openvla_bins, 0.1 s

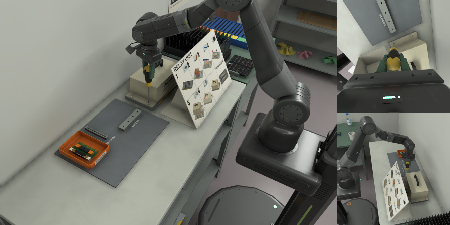R -85 -165 1260, -4 73 68, -66 -53 53, 31. Base. Camera 934, 5 -74 -68

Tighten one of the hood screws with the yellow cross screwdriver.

128 128 128 131 98 101 50 128 128 128
